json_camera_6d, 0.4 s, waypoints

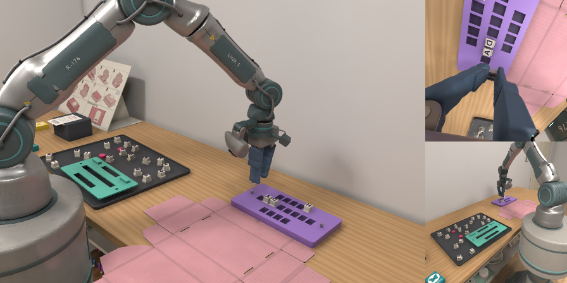R 123 102 1095, -4 92 38, -69 25 -68, 15. Base. Camera 1371, 2 -92 -38
{"arm": {"position": [0.123, 0.102, 1.095], "rotation": [0.721, 0.289, -0.630, -0.692, 0.254, -0.676], "gripper": 0.015}, "base": [0.000, 0.000, 0.000]}

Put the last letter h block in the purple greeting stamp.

{"arm": {"position": [0.189, 0.141, 1.070], "rotation": [0.710, 0.286, -0.644, -0.704, 0.256, -0.663], "gripper": 0.000}, "base": [0.000, 0.000, 0.000]}
